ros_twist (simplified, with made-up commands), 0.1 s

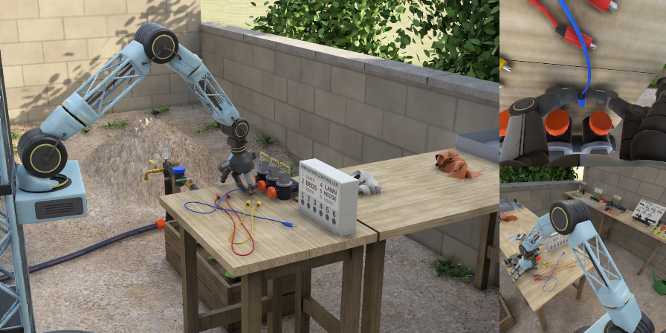R 794 205 6, 18 11 -98, -23 97 6, 17, tips 0 -21 158, 30 124 156, 0 19 160, -30 123 159. Camera 84 -1986 883, 30 90 -32, 95 -32 0

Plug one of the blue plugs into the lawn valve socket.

twist: {linear: {x: 0.000, y: 0.000, z: 0.000}, angular: {x: 0.00, y: 0.00, z: 0.00}}
gripper: {position: 0.014}
thumb: {thumb_x: 0.000, thumb_y: 0.021, thumb_z: -0.002}
index: {index_x: 0.000, index_y: 0.000, index_z: 0.000}
middle: {middle_x: 0.000, middle_y: -0.018, middle_z: -0.006}
ring: {ring_x: 0.000, ring_y: 0.000, ring_z: 0.000}
